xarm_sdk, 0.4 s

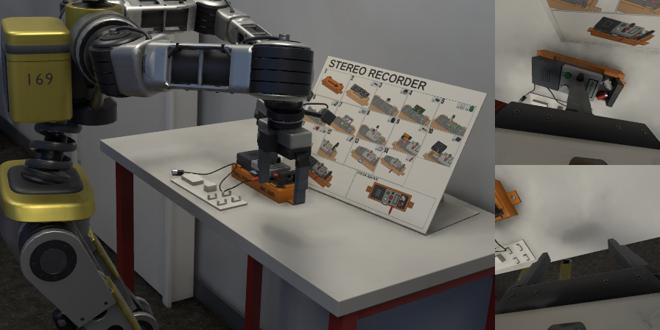R 351 -200 98, 0 0 -100, 21 -98 0, 110. L 422 33 74, -5 17 -98, 24 -95 -17, 0. Base. Camera -181 -1461 615, 33 89 -33, 94 -33 4
right.set_servo_cartesian([350.8, -199.8, 98.0, -180.0, -0.2, 11.9])
right.set_gripper_position(848)
left.set_servo_cartesian([421.9, 33.1, 74.0, -170.0, 0.2, 14.3])
left.set_gripper_position(0)
base.move(0.0, 0.0, 0.0)

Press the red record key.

right.set_servo_cartesian([351.1, -199.8, 97.8, -179.9, -0.2, 11.9])
right.set_gripper_position(850)
left.set_servo_cartesian([421.9, 33.0, 89.5, -170.0, 0.2, 14.3])
base.move(-0.1, 0.0, 0.0)
